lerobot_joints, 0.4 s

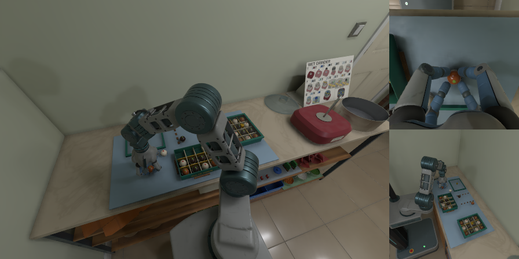R joints 25 -79 25 106 0 48 8, 437 237 41, 0 0 -100, 69 72 0, 31, tips 0 -25 157, 25 0 157, 0 25 157, -26 0 157. Torso joints 513. Base. Camera 17 140 705, 66 -20 -73, -29 -96 0
{"j1.pos": 25.4, "j2.pos": -78.8, "j3.pos": 25.3, "j4.pos": 106.4, "j5.pos": -0.2, "j6.pos": 48.3, "j7.pos": 7.6, "grip.pos": 19, "thumb_x.pos": 0.0, "thumb_y.pos": -24.9, "thumb_z.pos": 157.5, "index_x.pos": 25.2, "index_y.pos": 0.0, "index_z.pos": 157.4, "middle_x.pos": 0.0, "middle_y.pos": 25.4, "middle_z.pos": 157.4, "ring_x.pos": -26.0, "ring_y.pos": 0.0, "ring_z.pos": 157.2, "t1.pos": 512.6, "forward.pos": 0.0, "left.pos": 0.0, "turn_left.pos": 0.0}

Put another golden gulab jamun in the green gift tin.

{"j1.pos": 25.3, "j2.pos": -78.8, "j3.pos": 25.2, "j4.pos": 106.3, "j5.pos": -0.2, "j6.pos": 48.4, "j7.pos": 7.6, "grip.pos": 8, "thumb_x.pos": 0.0, "thumb_y.pos": -20.9, "thumb_z.pos": 156.4, "index_x.pos": 18.5, "index_y.pos": 0.0, "index_z.pos": 155.9, "middle_x.pos": 0.0, "middle_y.pos": 18.6, "middle_z.pos": 155.8, "ring_x.pos": -20.3, "ring_y.pos": 0.0, "ring_z.pos": 155.6, "t1.pos": 512.6, "forward.pos": 0.0, "left.pos": 0.0, "turn_left.pos": 0.0}
